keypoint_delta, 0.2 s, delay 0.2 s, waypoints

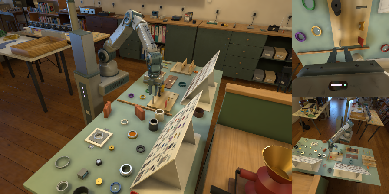R 55 581 943, 1 100 0, 91 -1 -42, 24. Base. Camera 680, 1 54 84, 100 -2 0

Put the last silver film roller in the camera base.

R500530499500500502500500502 B500500500
